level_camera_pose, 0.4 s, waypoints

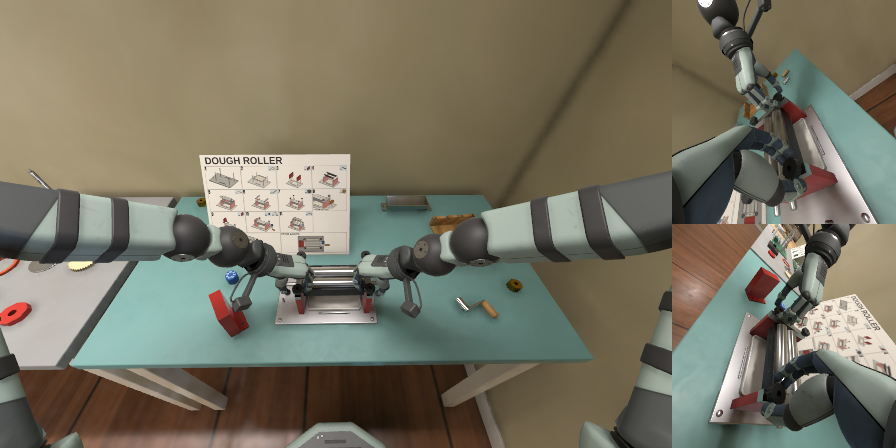R 77 504 289, 1 100 0, -86 1 51, 28, tips 12 19 104, 20 59 106, 5 60 105, -8 34 54. L -89 503 287, 0 100 0, -94 0 -33, 27, tips 12 -19 105, 20 -59 106, 5 -59 105, -8 -34 54. Base. Camera 1481, 0 71 70, 100 0 0
R519626322501600500414501551028t500500500i500500500m500500500r500500500 L478626322500600500406500467027t500500500i500500500m500500500r500500500 B500500500

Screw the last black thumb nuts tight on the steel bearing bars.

R520626322500600501404500473028m500499500r500500501 L478626322499600500458500409028t500499500i500499500m500501500r500500501
